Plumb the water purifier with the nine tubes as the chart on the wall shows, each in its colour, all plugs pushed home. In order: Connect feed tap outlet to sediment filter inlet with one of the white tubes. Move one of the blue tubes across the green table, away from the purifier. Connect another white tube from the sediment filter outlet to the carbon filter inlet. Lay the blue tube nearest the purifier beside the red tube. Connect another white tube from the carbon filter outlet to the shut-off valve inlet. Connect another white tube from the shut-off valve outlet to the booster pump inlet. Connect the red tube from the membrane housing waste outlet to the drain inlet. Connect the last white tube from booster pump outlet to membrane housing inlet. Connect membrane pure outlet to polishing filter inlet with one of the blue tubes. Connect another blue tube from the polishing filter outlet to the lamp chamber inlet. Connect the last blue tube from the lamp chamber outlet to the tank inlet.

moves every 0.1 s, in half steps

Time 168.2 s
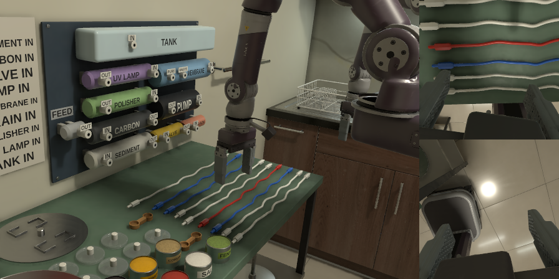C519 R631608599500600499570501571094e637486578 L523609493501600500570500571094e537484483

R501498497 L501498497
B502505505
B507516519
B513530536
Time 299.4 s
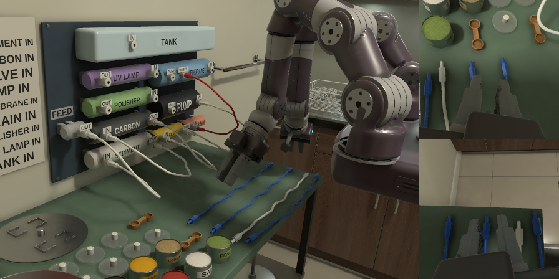C519 R578614571522577560594500466021e572501536 L515608483451576457435501576021e550496499

R532534458500524500500 L547562411502464499500
R534536455498526501500 L549562412502464499500
R532534456498526501500 L547558419502466499500
R520520470 L532534450500478500500
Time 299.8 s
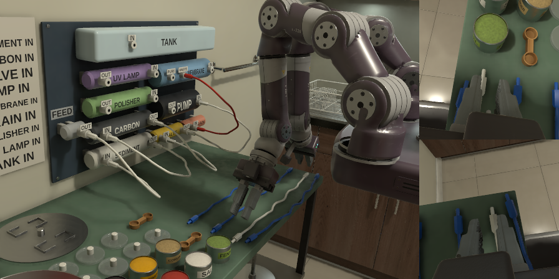C519 R585622561533577554585500447021e567509530 L526622463465576446416500555021e543508500

R507506489498506501500
L504498501500498500500
R503500501
hold
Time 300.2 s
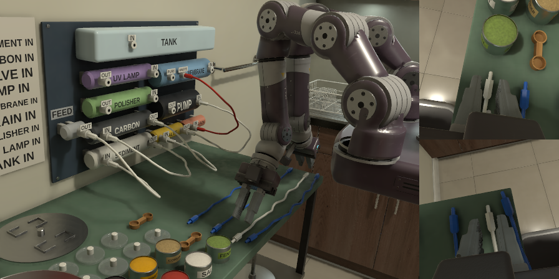C519 R586623561534578553584500446021e567509529 L527623462466576445415500553021e542510500

R503502501500498500500 L499504498500500500495
R507524508502496499500 L494524496500502500500
R510546518504492499500 L490542495
R507548515 L492546496
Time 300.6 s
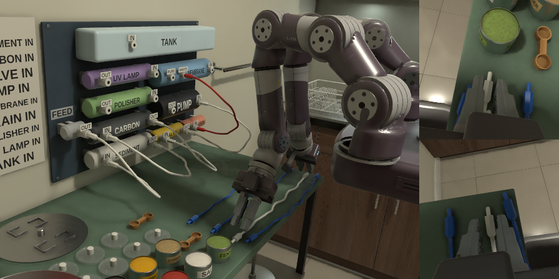C519 R587629563533577555586500449021e565515530 L525629462466576445415500553016e540515501

R504538505 L497538499
R504528499 L502526499
R504518499 L504516501
R502508499 L504508501
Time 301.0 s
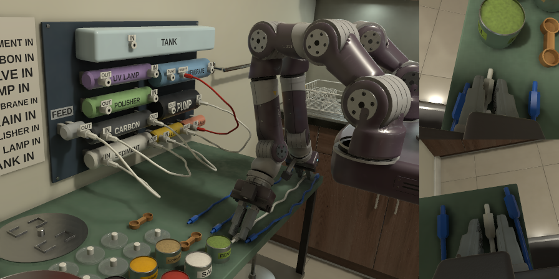C519 R587634564532576556586500450021e563522531 L525634462465576445416500554015e538521502

hold
R502504499498500501479 L502506499502500499485
hold
hold
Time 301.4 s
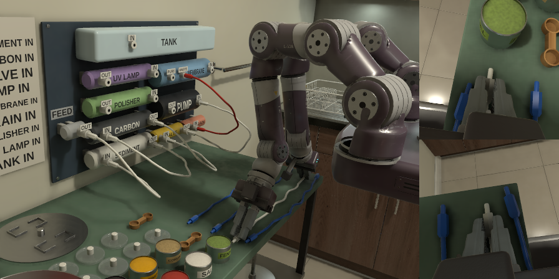C519 R587634563532576556587500450011e563522530 L525634461465576445416500554011e538522502

hold
L499506503502500499500
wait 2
R501458497499498498500 L500460506502502499500
R496414495499494498500 L501414510502508499500
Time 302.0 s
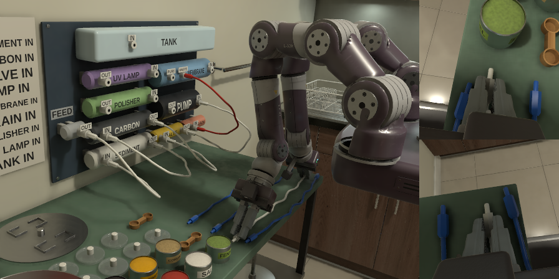C519 R587631563532577556587500450011e564519530 L525631462465576446416500554011e539518501

R492394496499484496500 L504396511500516500500
R490400503498474492500 L501406516498526501500
R475416519497466490500 L487426538498532501500
R457428535499464490500 L472446557498536501500
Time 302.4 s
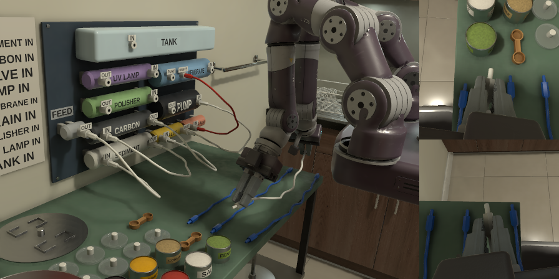C519 R583611564524577559594496467011e573499530 L524612467456577453427500568011e548499497

R446436547499462490500 L463460573498538501500
R442438553499462492500 L459466581500540500500
R440438553501462491500 L460468585500540500500
R442438553501462491500 L462468584500538500500
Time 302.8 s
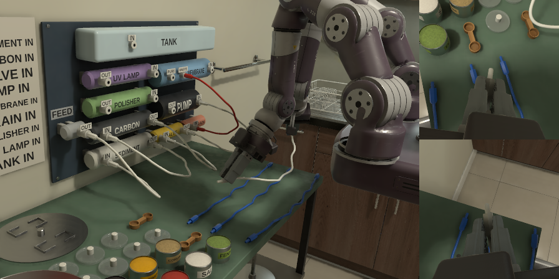C519 R571598575512576563599489494011e581488536 L515605483446577466449501586011e553492496

R439440552501462491500 L463468586500538500500
R437440552501462491500 L462468588501540502500
R437442552501464491500 L462470588501540502500
R439442552502464493500 L462470588501538502500
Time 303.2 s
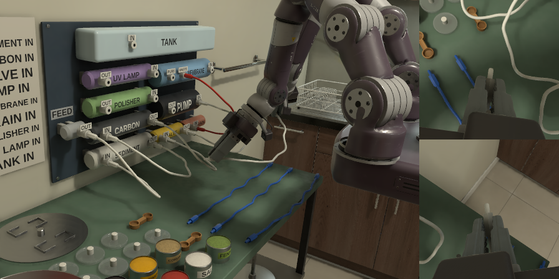C519 R559587585501576565597483518011e588481541 L508600500439577480472502596011e555488495

R439440552504462492500 L462468588500538500500
R438440550504462492500 L463468588500538500500
R438442550504462492500 L462468588501540502500
R438442550504462492500 L462470590501540502500
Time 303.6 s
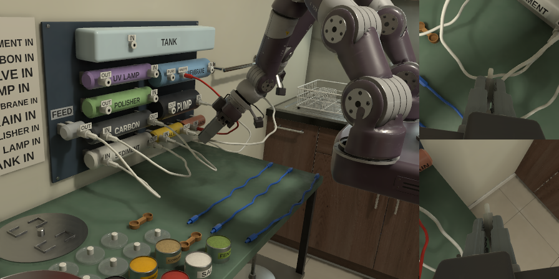C519 R544574597485575565585477547011e594477545 L499593521436577499503503600011e554487495

R436440550504462494500 L461470593500538500500
R437440552504462494500 L461468593500538500500
R437440552504462494500 L460468591501540502500
R438440550504462494500 L460470589501540502500
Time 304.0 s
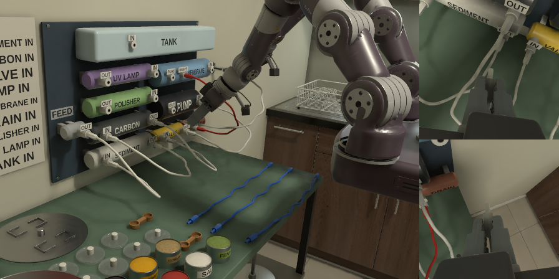C519 R531561609471574561568471568011e596476549 L490587541438577516530504595011e552489496

R440440547504462494500 L462470588503540501500
R442446542505464496500 L464472583503536501500
R464466524504478499500 L477480552503524501500
R488486508 L492490520
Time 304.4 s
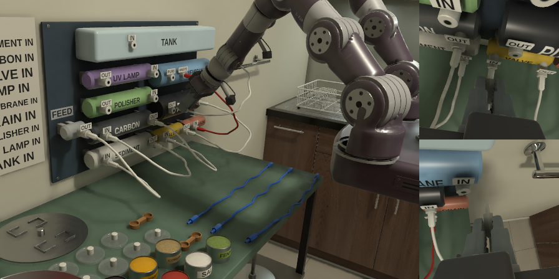C519 R519551618460572556550466580011e595478553 L483583558444577531552504585011e548492498

R501494497503498501500
hold
hold
hold
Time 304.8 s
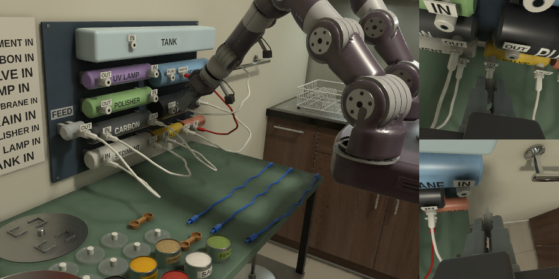C519 R519550618459572556549465580011e596478553 L483582558444577532553503585011e548492498

hold
R501500497 L501500496
L502500493
hold
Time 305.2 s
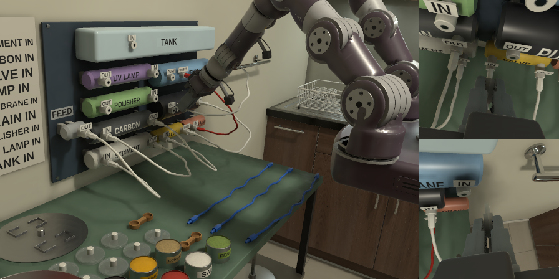C519 R519550618459572556549466580011e596478553 L483583558444577532553503585011e548492498

hold
R501500497
hold
hold
hold
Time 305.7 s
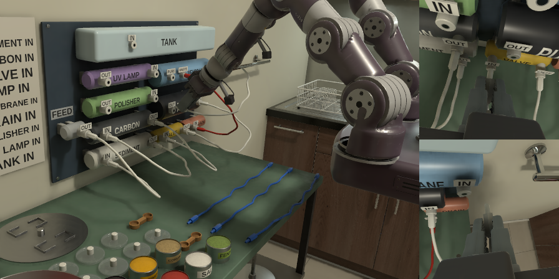C519 R519551618459572556549466580011e595478554 L483583557444577532553503585011e548492498

hold
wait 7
R489510493 L501512516
R475524487501500502500 L503524535
R468530487503500503500 L501526542499500498500
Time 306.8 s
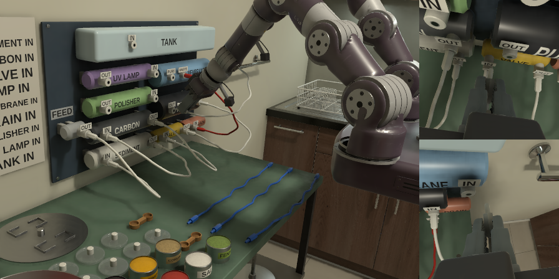C519 R517553617459572556549466580011e593480554 L483586561444577531553503585011e547496501

R471526488504498505500 L499520540
R479516492 L495514529
R486506496 L493504517
R488500502 L490498509
